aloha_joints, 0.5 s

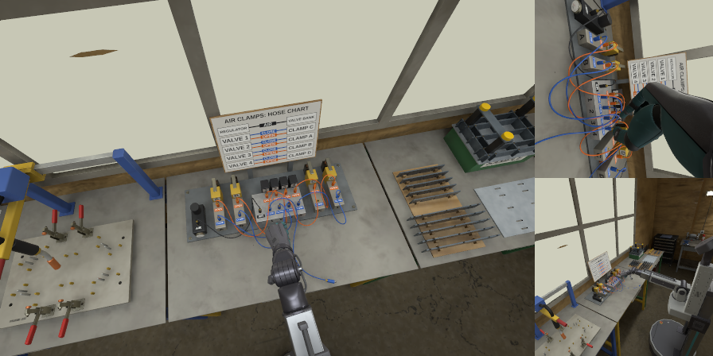R joints -4 99 82 -12 -47 -33, 762 11 205, 34 -49 -80, 87 49 7, 5, tips 15 30 122, 16 65 123, 6 36 87, -9 31 78, -18 32 70. Torso joints 633. Base. Camera 496 102 1165, 47 -7 -88, -19 -98 -2
[-0.077, 1.722, 0.082, -0.214, -0.817, -0.569, 0.06, 0.015, 0.030, 0.122, 0.016, 0.065, 0.123, 0.006, 0.036, 0.087, -0.009, 0.031, 0.078, -0.018, 0.032, 0.070, 0.633, 0.000, 0.000, 0.000]

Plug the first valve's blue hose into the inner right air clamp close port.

[-0.082, 1.671, 0.029, -0.626, -0.954, -0.143, 0.06, 0.015, 0.030, 0.122, 0.016, 0.065, 0.123, 0.006, 0.036, 0.087, -0.009, 0.031, 0.078, -0.018, 0.032, 0.071, 0.633, 0.000, 0.000, 0.000]
